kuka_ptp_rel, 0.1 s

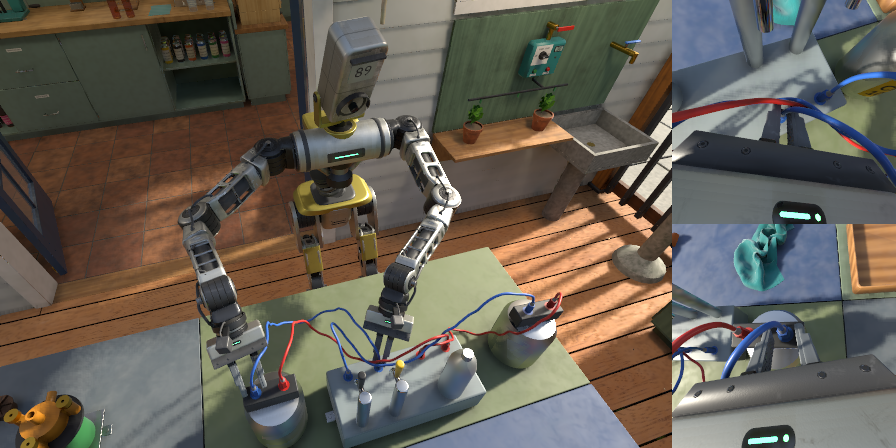R joints 80 51 -65 66 76 -63 3, 661 -376 226, 64 12 -76, 18 -98 0, 30. L joints 81 1 -84 52 66 -51 21, 649 -82 134, 52 -37 -77, -57 -82 1, 10. Torso joints 415. Base. Camera 999 -290 1016, -67 19 -72, 28 96 -1

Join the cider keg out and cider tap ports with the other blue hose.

R: PTP_REL {A1 -0.14, A2 0.41, A3 0.03, A4 0.72, A5 -0.07, A6 0.01, A7 0.32}
R: GRIP(34.3)
L: PTP_REL {A1 0.27, A2 0.45, A3 0.12, A4 0.84, A5 -0.06, A6 -0.40, A7 0.35}
L: GRIP(34.4)
